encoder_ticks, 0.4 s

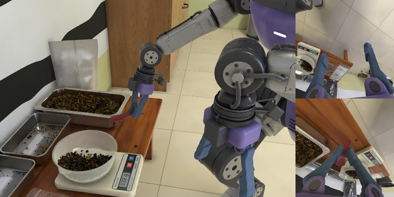R joints -16 5 23 73 18 -45 -21, 274 -432 108, 27 -5 -96, 17 99 -1, 10. L joints 17 6 -56 84 18 -89 54, 353 26 258, 0 0 -100, 0 100 0, 100. Torso joints 167. Camera 674 275 636, -46 -73 -51, -84 54 -1
1871,2103,2309,2874,2255,1532,1805,10,2245,2121,1413,3004,2251,1037,2659,100,167

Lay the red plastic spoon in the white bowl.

1870,2099,2307,2900,2244,1513,1816,7,2245,2121,1413,3004,2250,1037,2659,100,167
